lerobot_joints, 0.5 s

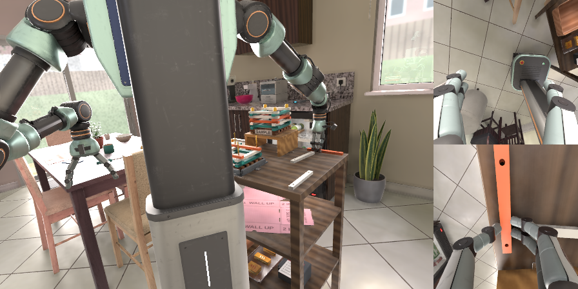R joints 21 52 33 50 -73 -162, 369 -708 17, 0 1 -100, -48 88 0, 13, tips 0 -15 145, 12 15 146, -12 15 146. L joints -29 36 138 31 -102 116, 259 299 102, 0 0 -100, 0 -100 0, 126, tips 0 75 145, 12 -74 147, -12 -74 147. Torso joints 810. Base. Camera -593 58 385, 94 -24 -26, -27 -96 -9
{"right_j1.pos": 20.6, "right_j2.pos": 51.5, "right_j3.pos": 33.2, "right_j4.pos": 50.3, "right_j5.pos": -73.0, "right_j6.pos": -162.1, "right_grip.pos": 10, "right_thumb_x.pos": 0.0, "right_thumb_y.pos": -15.1, "right_thumb_z.pos": 145.2, "right_index_x.pos": 11.5, "right_index_y.pos": 14.9, "right_index_z.pos": 146.4, "right_middle_x.pos": -11.5, "right_middle_y.pos": 15.0, "right_middle_z.pos": 146.2, "left_j1.pos": -29.0, "left_j2.pos": 35.7, "left_j3.pos": 138.0, "left_j4.pos": 31.4, "left_j5.pos": -101.8, "left_j6.pos": 116.4, "left_grip.pos": 100, "left_thumb_x.pos": 0.0, "left_thumb_y.pos": 75.1, "left_thumb_z.pos": 145.4, "left_index_x.pos": 11.5, "left_index_y.pos": -74.1, "left_index_z.pos": 146.5, "left_middle_x.pos": -11.5, "left_middle_y.pos": -74.1, "left_middle_z.pos": 146.5, "t1.pos": 809.8, "forward.pos": 0.0, "left.pos": 0.0, "turn_left.pos": 0.0}

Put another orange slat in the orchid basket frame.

{"right_j1.pos": 13.5, "right_j2.pos": 56.4, "right_j3.pos": 46.8, "right_j4.pos": 54.2, "right_j5.pos": -80.0, "right_j6.pos": -154.0, "right_grip.pos": 0, "right_thumb_x.pos": 0.0, "right_thumb_y.pos": -3.5, "right_thumb_z.pos": 139.9, "right_index_x.pos": 11.5, "right_index_y.pos": 5.5, "right_index_z.pos": 142.8, "right_middle_x.pos": -11.5, "right_middle_y.pos": 6.5, "right_middle_z.pos": 142.8, "left_j1.pos": -29.1, "left_j2.pos": 35.9, "left_j3.pos": 138.0, "left_j4.pos": 31.5, "left_j5.pos": -101.6, "left_j6.pos": 116.5, "left_grip.pos": 100, "left_thumb_x.pos": 0.0, "left_thumb_y.pos": 75.2, "left_thumb_z.pos": 145.4, "left_index_x.pos": 11.5, "left_index_y.pos": -74.1, "left_index_z.pos": 146.5, "left_middle_x.pos": -11.5, "left_middle_y.pos": -74.1, "left_middle_z.pos": 146.5, "t1.pos": 809.9, "forward.pos": 0.1, "left.pos": 0.1, "turn_left.pos": 0.0}
